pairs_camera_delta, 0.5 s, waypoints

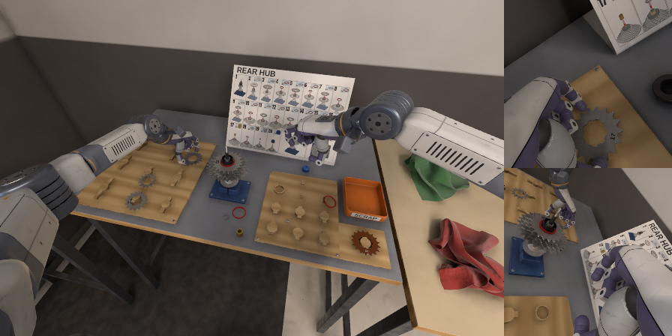R 124 -37 596, -15 58 80, -72 -62 32, 30, tips 16 16 107, 16 78 108, 6 43 74, -10 40 66, -22 39 60. L -225 -43 868, 19 74 64, -33 67 -67, 42, tips 15 -7 118, 15 -86 119, 6 -44 74, -10 -40 66, -22 -39 59. Base. Head 13 45. Camera 596, 0 -70 -71

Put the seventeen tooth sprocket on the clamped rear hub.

R: position x=+0 y=+0 z=+1 rotation rx=-0.1 ry=+0.0 rz=+0.0 grip=+1 thumb thumb_x=+0 thumb_y=+0 thumb_z=+0 index index_x=+0 index_y=+0 index_z=+0 middle middle_x=+0 middle_y=+1 middle_z=-1 ring ring_x=+0 ring_y=+0 ring_z=+0 little little_x=+1 little_y=+0 little_z=-1 | L: position x=+1 y=+4 z=+4 rotation rx=-0.1 ry=+0.1 rz=+0.1 grip=-17 thumb thumb_x=+1 thumb_y=-6 thumb_z=-6 index index_x=+0 index_y=+6 index_z=-7 middle middle_x=+0 middle_y=-1 middle_z=+0 ring ring_x=+0 ring_y=+0 ring_z=+1 little little_x=+0 little_y=+1 little_z=+0 | base forward=+0 left=+0 turn_left=+0.0
